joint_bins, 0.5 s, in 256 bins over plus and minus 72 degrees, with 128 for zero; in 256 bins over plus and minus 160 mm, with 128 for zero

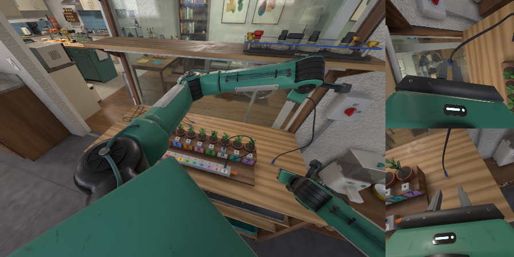R joints 68 27 -92 106 22 -60 71, 628 19 126, 68 33 -66, 43 -90 -1, 40. L joints 89 34 -74 96 45 -80 -31, 768 153 414, 78 1 -62, -62 2 -78, 11. Torso joints 770. Base. Head 51 43. Camera 109 65 685, 46 57 -69, 78 -63 0

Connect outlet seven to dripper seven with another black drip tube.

132 110 126 93 152 139 110 94 128 128 128 128 128 128 128 1 126 128 128 128 128 128
